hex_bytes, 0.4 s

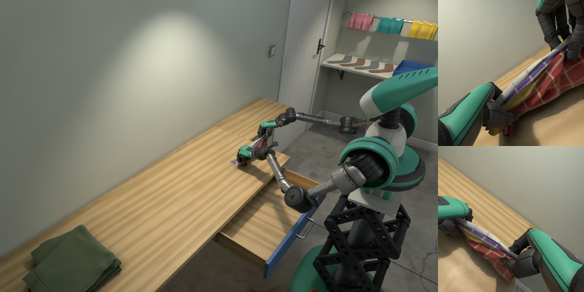R 258 971 1523, -19 98 -5, -86 -14 49, 1, tips 16 36 124, 20 53 126, 4 52 125, -13 48 122, -27 49 109. L 149 1033 1417, -19 92 33, 69 37 -63, 1, tips 16 -38 126, 23 -53 126, 4 -53 127, -13 -48 122, -27 -49 110. Base. Camera 1924, 1 56 83, 100 -1 0

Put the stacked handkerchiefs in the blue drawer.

800800800800800800FFF8008008008008008008008008008008008008008008007FD7E56AA71981E7FFFFF800800800800800800800800800800800800800800800800800800
